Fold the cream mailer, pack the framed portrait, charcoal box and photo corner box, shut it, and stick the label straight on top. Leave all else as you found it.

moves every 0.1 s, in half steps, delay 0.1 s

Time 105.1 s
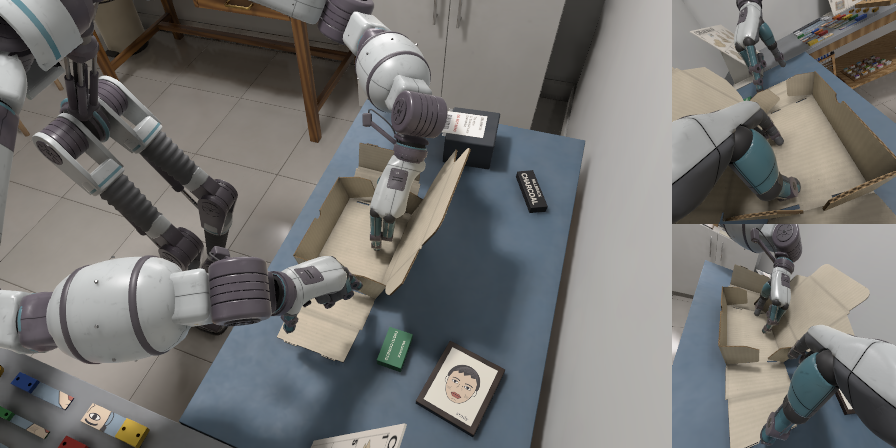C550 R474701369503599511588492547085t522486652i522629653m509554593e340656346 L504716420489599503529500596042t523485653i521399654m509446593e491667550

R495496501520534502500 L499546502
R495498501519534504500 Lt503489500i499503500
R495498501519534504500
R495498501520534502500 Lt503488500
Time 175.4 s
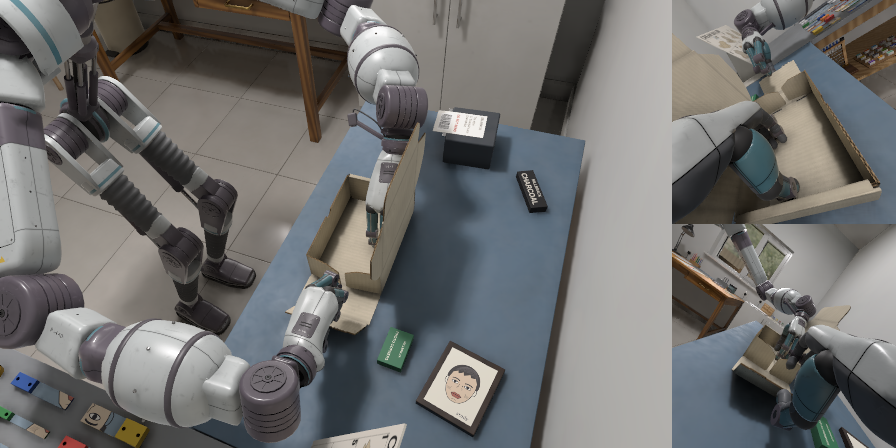C550 R477707367526585546533448579024t523528632i525590635m509554593e356678359 L504716422501600499523501597066t521485653i530397655m505399655e491667557

Rt500500501
hold
Li499498501
Rt501499500 Lt499495501m500501501
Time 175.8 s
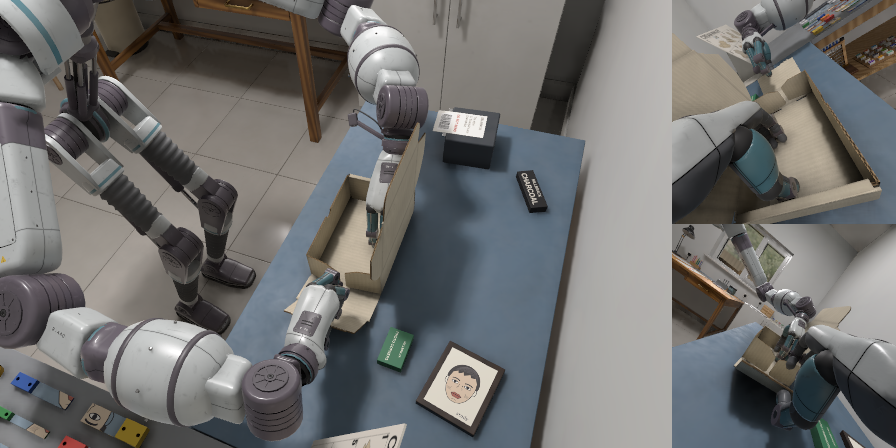C550 R477707367526584547532447578024t523528633i525590635m509554593e357678359 L504716422501600499523501597066t522485653i530397654m506399654e491667557

Li499499501
R508510495
R509512493t501499500 Li500499500
Li500499500
hold
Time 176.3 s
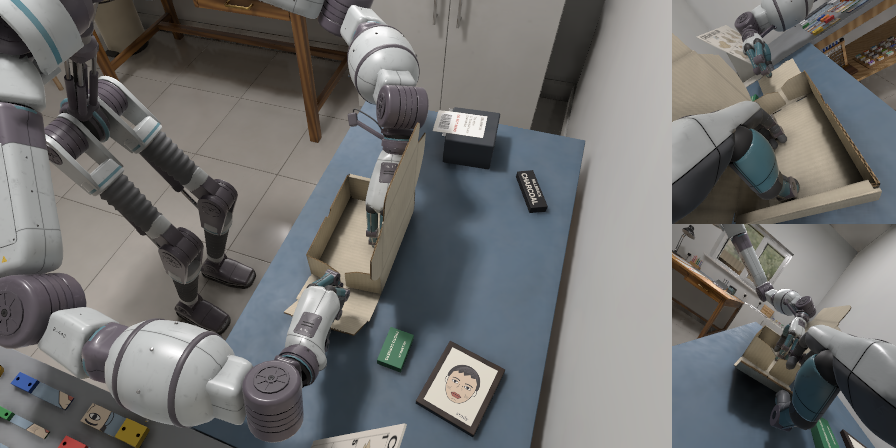C550 R478708367526584547532447578025t524526633i525590635m509554593e357678359 L504716422500600499523501597066t521485654i530398655m506400655e491667557

Lt500494500i499500500
hold
Rt500499500i499502500 Lm501500500
R507514500501502503500t498495506i499505505 Li500501500
R508522502502504504500t498490512i498505508
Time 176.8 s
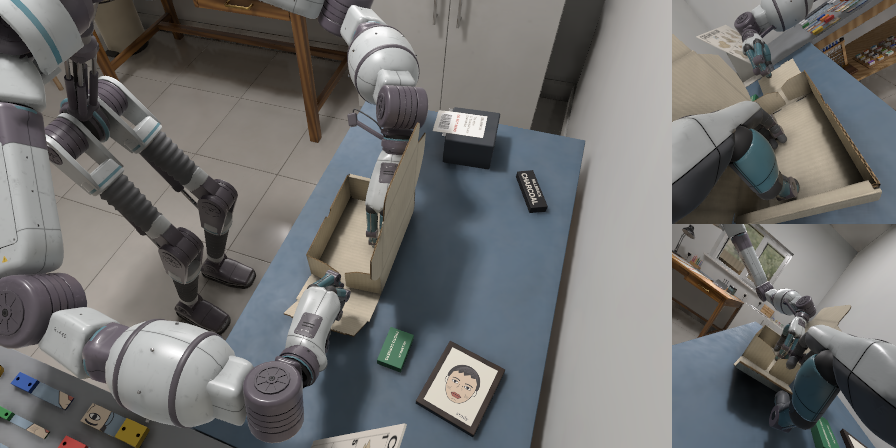C550 R478708367526584547532447578027t524525634i525591635m509554593e357678359 L504716422501600499523501597066t521485653i530398655m506400654e491667557

R509526505504504505500t496486516i497509514
R509524505505504503500t497490514i498510514 Lt500494499i500502500
R509518508503504502500t497494508 Lt500493499
R511516513503504502500t500494503i500507504 Li500502501
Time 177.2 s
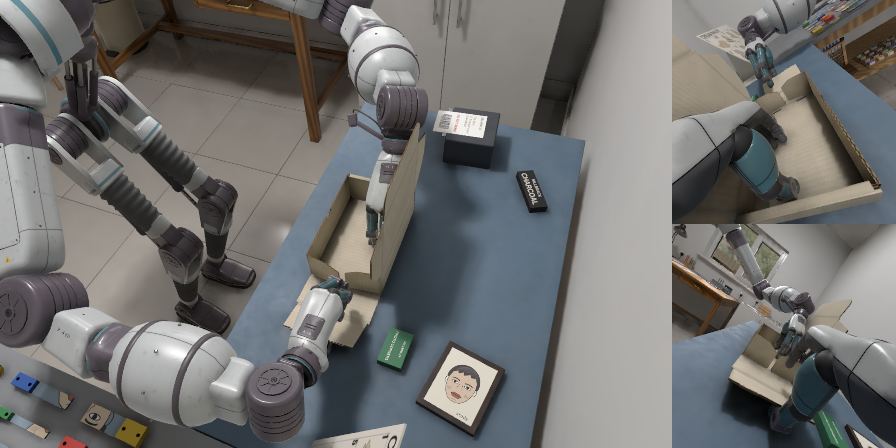C550 R478710368526584548536446576046t521513652i521604653m509554593e357680360 L504716422501600499523501597066t521486653i530398654m506400654e491667557

R515516523t497491500i500504501 Li500503501m500499501
R519512527t498495499 L502554501
R518504529505500499500t502496499 Lm499499500
R518496529506498497500t504498499 Lt501492501i500503500
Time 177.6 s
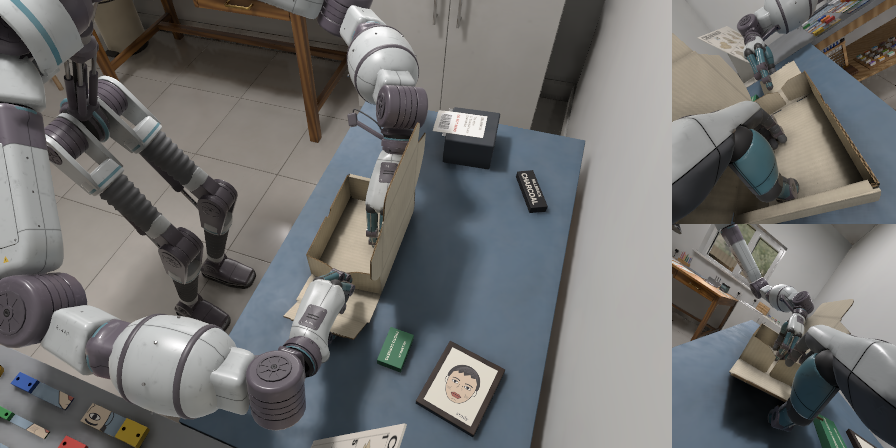C550 R480709372525584547537446576054t518507653i521609655m509554593e356680360 L504716422500600498522502597066t521486652i530398655m506400655e491668557

R516482524503500495500t505499500
R516470521501500494500 Lt501491501i500504500
R512466519500500493500t502501500e492492493
R512468519t501502500
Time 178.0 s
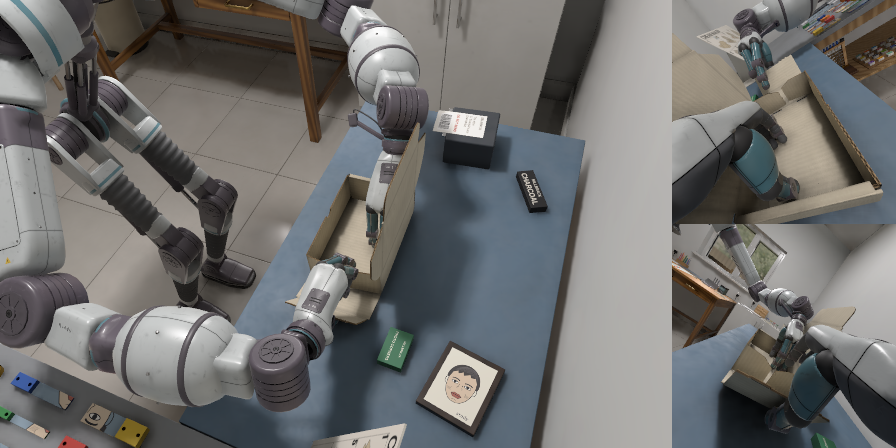C550 R482704377528583548535444575057t523504652i521609655m509554593e356681361 L504716422500600499523501597066t521486653i530399655m506400654e491667557

R510480511499500497500t500503500 Lt501490500
R507496504t500504501 Li500504500
hold
Rt499505501 Lt501489500
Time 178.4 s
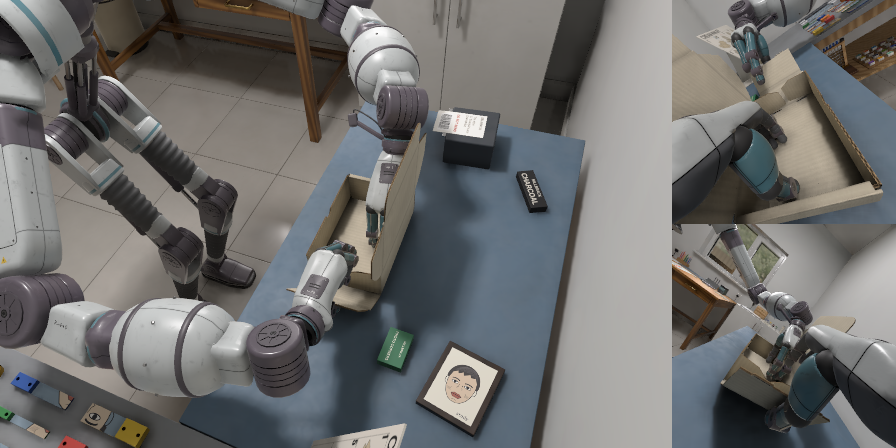C550 R482699380530583548534444576056t523505653i521609655m509554593e355680360 L504716422500600499523501597066t521486653i530399655m506400654e491667556

Li500505500
R510496506501500498500t499505500 Lm500499501
R513480522503500495500
R518466536505500491500 Lt501488500
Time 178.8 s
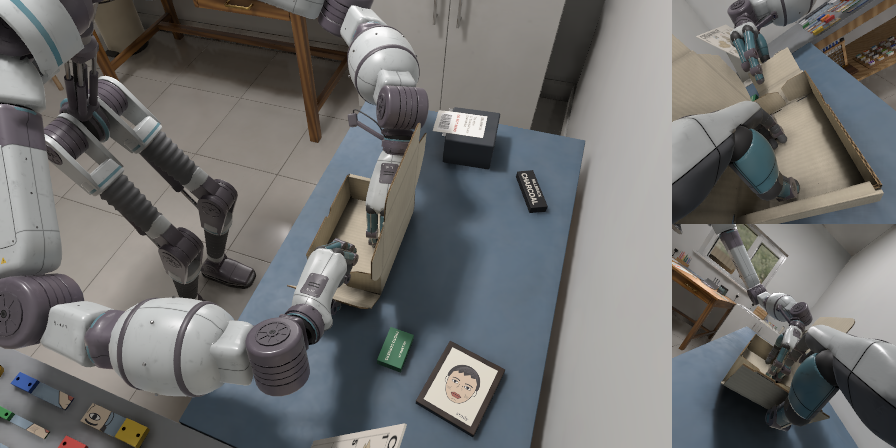C550 R483698381531582548533444576054t522507653i521609655m509554593e355680360 L504716422500600499523501597066t521486653i530399654m506400654e491667556

R522466541507500492500
R526470543509498493500 Lm500498501
R526476546509498493500 Li500506500
R525482545508500495500 Lt501487499
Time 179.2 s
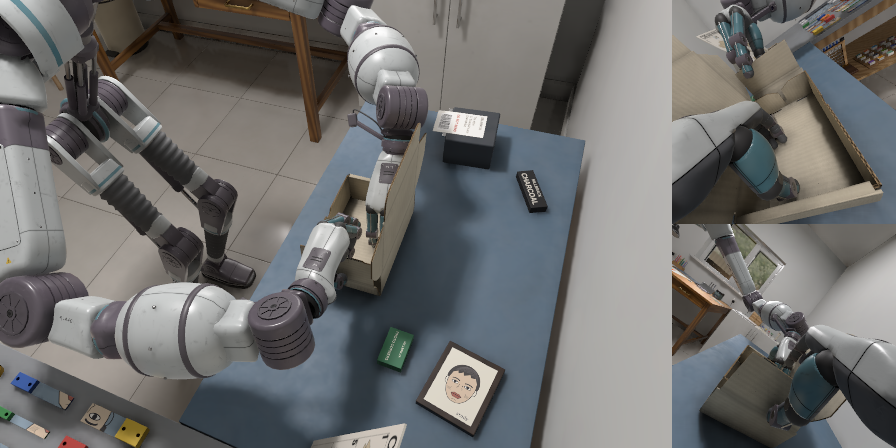C550 R486690390535578551530439573053t521508653i521609655m509554593e356682361 L504716422501600499523501597066t521486653i530399655m506400654e491667556

R523488539506500497500e509508508
R520496533t500502500
R520502528t500502500 Li499507500
R519512527
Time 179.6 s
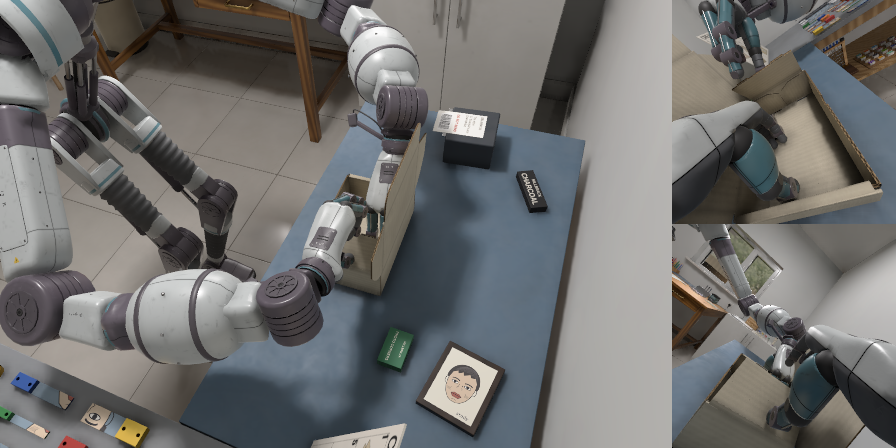C550 R489686398536576553528436572056t521505653i521609655m509554593e358684363 L504716422501600499523501597066t521486653i530399655m506400654e491667557

R520520526t501507501 Lt501486499
R517524519t501508501 Lm501498500
R511520509t502507501
Lt502486500i500508500
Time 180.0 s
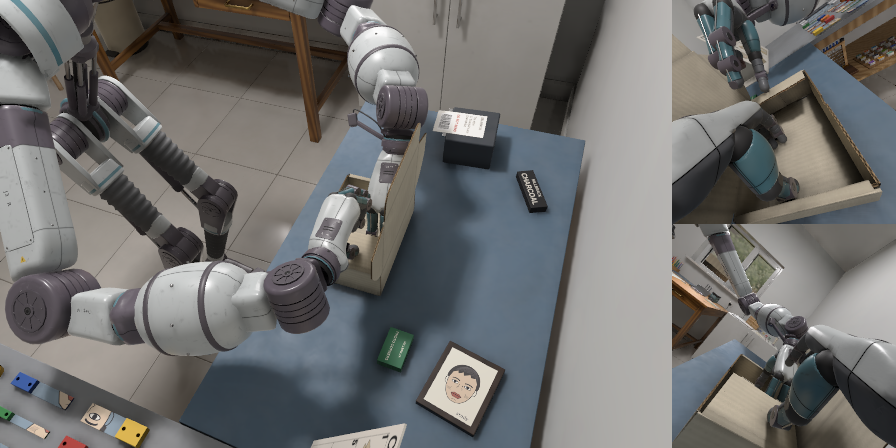C550 R491688403536577553528437572052t520509653i521609655m509554593e360685364 L504716422500600498523501597066t521485653i530398655m506399654e491667557

R506512497 Lt502486500
Rt502500500
Rt502499500 Lt502485500
R503502490t502498500 Li500509500
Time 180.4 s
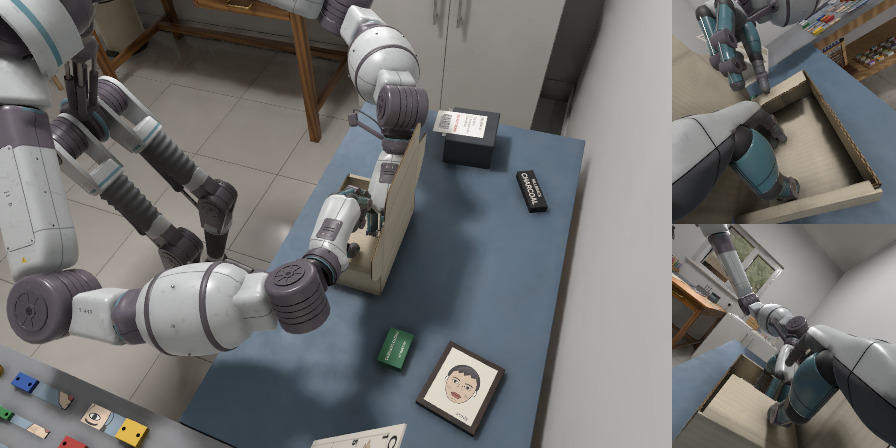C550 R491688403537576554528436572050t521511653i521609655m509554593e360685365 L504716422500600499523501597067t521485653i530398655m506399654e491667557

R498486476t501497500 Lm499500501
R491476460499500502500t501500500i500497500
R485480447495500504500t500503500i500496500m500500499 Lt501485499
R484490441492502505500t500510499i501491500m500500497e481468473 Li499510500
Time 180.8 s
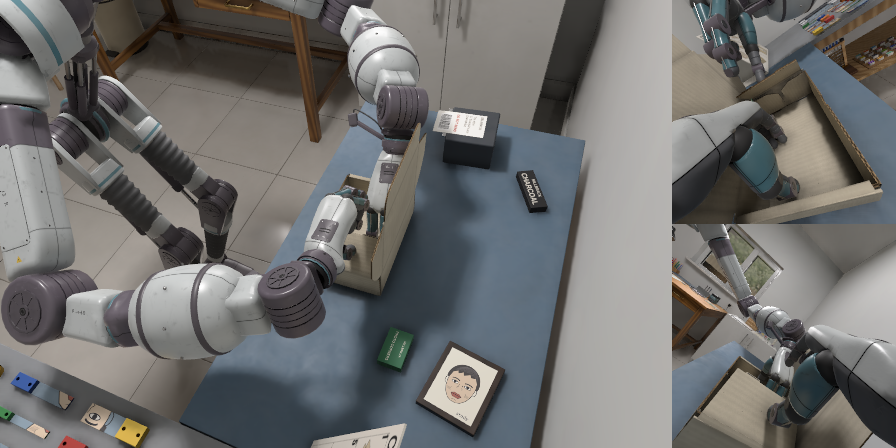C550 R489684398536577553528437572050t522510653i521607655m509554593e360684363 L504716422500600499523501597066t521485654i530399655m506399655e491667556

R484496437489502507500t500516499i501486500m500499496 Lm499500500
R483500434486502508500t500496500i500502500m500500501 Li500510499
R482504436486502508500 Lt502484498
R482510436488502509500
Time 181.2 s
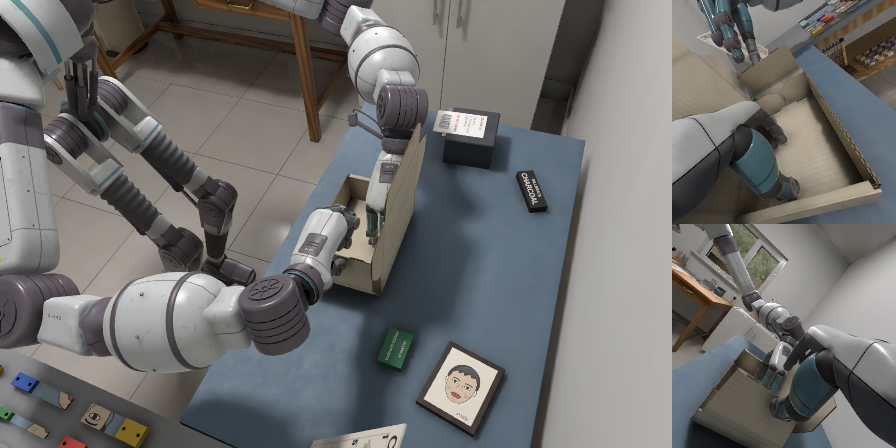C550 R484682386534582546532444577040t522517653i522601655m509554591e356677358 L504716422500600499523501597066t521485654i529400655m505399655e491667557

R482510436488502509500t500497500 Lm500501500
R487510448489500507500 Lt502483499
R496508472 Li500507500
Re497490494
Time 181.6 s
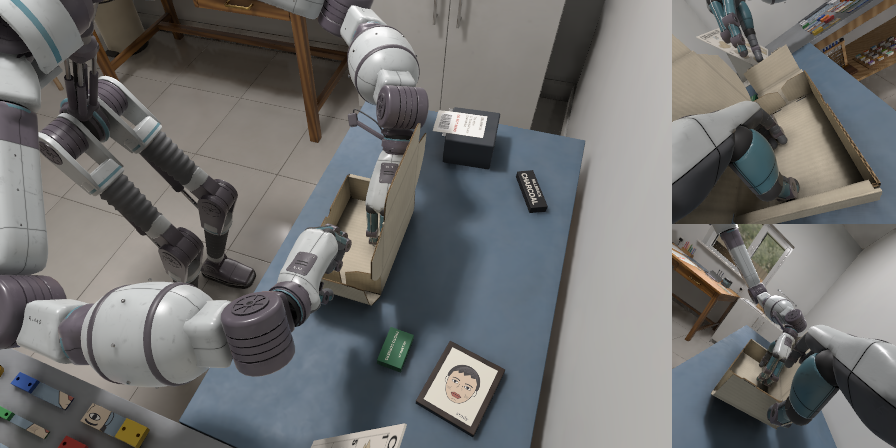C550 R480683375530587539535452581049t522511653i522605655m509554593e353672354 L504716422501600499523501597065t521485653i530402654m506399654e491667557

Lt502483499i500506500
R508506495
Lt502483499i500505500
Rt500497500i500504500
R506508497t500490501i500511501 Lt502482499m500502501
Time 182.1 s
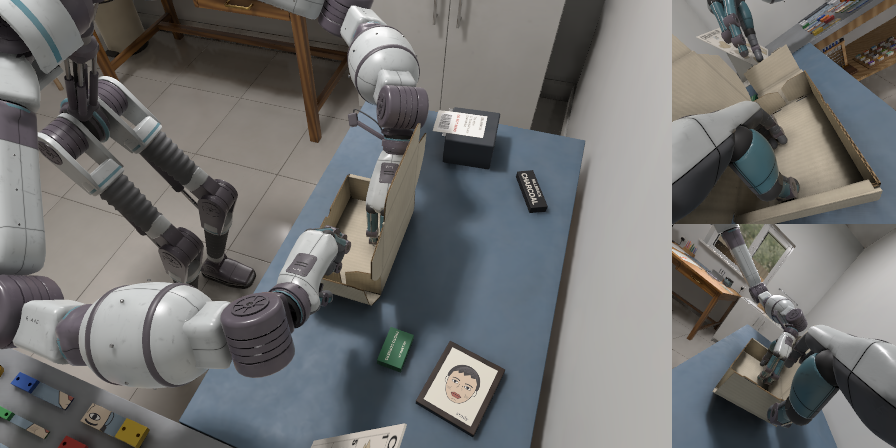C550 R480683374530587538535453581049t522511653i522606655m509554593e353671354 L504716422500600499523501597065t521485653i530401654m506399654e491667557

Rt500482500i500517500 Li500504500
Rt500481499i500515499
Rt500486498i500511498
Ri500506498 Li500503500
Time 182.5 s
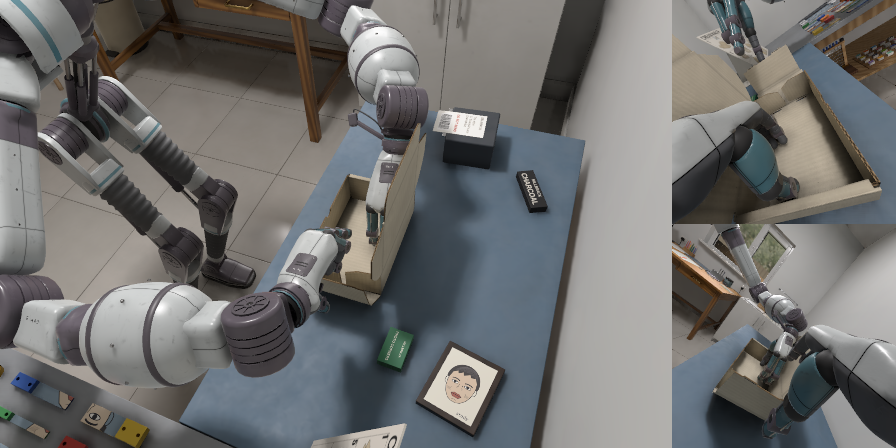C550 R480683375530587538535453581079t521490653i521625654m509554593e353671354 L504716422501600498523501597065t521485653i530401654m506399655e491667557

hold
Lm500503500
Li500502500
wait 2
Lt501482499
Li500501500
Rt500506501i500492502 Li500501500m500504500
R501508494499504502500t500510501i500489502 Li500501501
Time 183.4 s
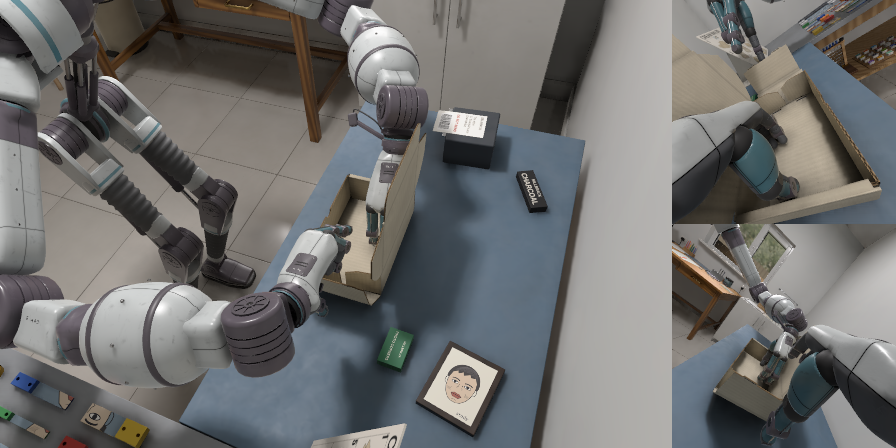C550 R480683375530587538535453581085t522486652i521629653m509554593e353671354 L504716422501600499523501597064t522485653i530401654m506398654e491667557

R495508492496506502500t500511501i500487501
R491508492496508502500t500510500i500489500
R489508491496510502500t500510500i500490500 Li499501501
R489508491496510502500t500511500i500490500 Lm500498500
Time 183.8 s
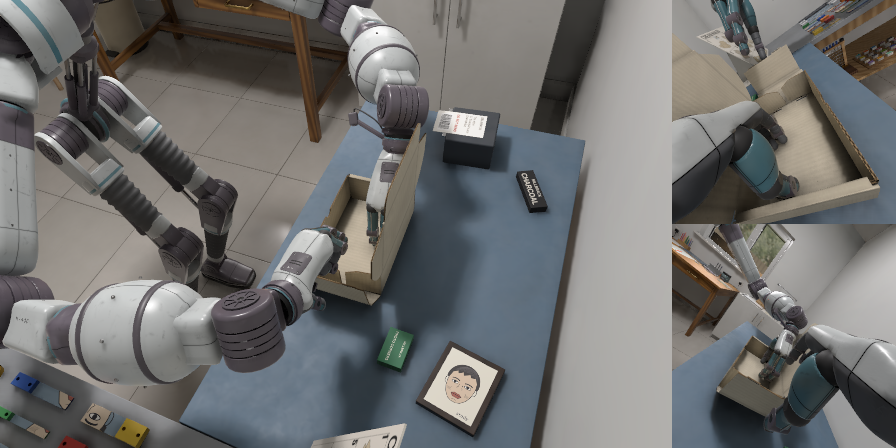C550 R478683374531589535539455580062t522501653i521612654m509554593e350670353 L504716423500600499523501597062t522483653i530400655m506402654e491667557

R489508491496508502500t500511500i500490500 Lt501484499m500497500
R491510492496508502500t500511500i500490500 Li500501500
R493510489496508502500t500511500i500490500
R492512486496508502500t500510500i500495500 Lt501485499
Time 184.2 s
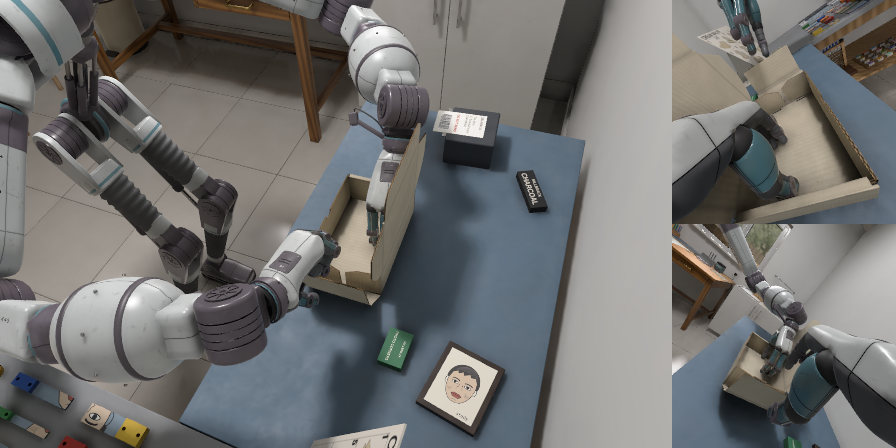C550 R474684373532590530544458579042t522514653i521599655m509554593e343668352 L504716423500600499523501597063t521483653i530400655m506400654e491667557

R492512486496510502500t500503500i500495500
R490514482500510500500t500502500
R487516474504510498500t499500500i500498500 Lt501485499
R486522469508512495500t500508499i501491499m500500498 Lt501486499
